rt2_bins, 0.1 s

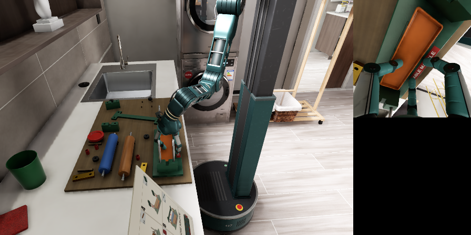R 362 333 49, -6 0 -100, -100 -2 6, 54, tips 0 -33 152, 31 18 152, -32 18 153. Base. Camera 364 1038 672, -3 -83 -56, -100 5 -2

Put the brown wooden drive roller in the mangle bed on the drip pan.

0 128 128 136 128 128 128 154 128 123 129 130 128 129 126 129 128 128 128 128
